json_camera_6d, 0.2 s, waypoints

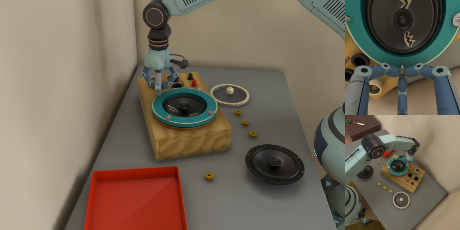R -42 -83 1070, -1 82 58, -88 27 -39, 13, tips 0 -15 132, 12 7 132, -13 8 133. Base. Camera 688, 1 -82 -58
{"arm": {"position": [-0.042, -0.083, 1.070], "rotation": [0.475, 0.510, -0.717, -0.880, 0.269, -0.391], "gripper": 0.013, "thumb": [0.000, -0.015, 0.132], "index": [0.012, 0.007, 0.132], "middle": [-0.013, 0.008, 0.133]}, "base": [0.000, 0.000, 0.000]}

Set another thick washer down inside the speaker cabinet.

{"arm": {"position": [-0.063, -0.094, 1.079], "rotation": [0.475, 0.509, -0.718, -0.880, 0.270, -0.391], "gripper": 0.000, "thumb": [0.000, -0.011, 0.130], "index": [0.008, 0.004, 0.129], "middle": [-0.009, 0.005, 0.130]}, "base": [0.000, 0.000, 0.000]}
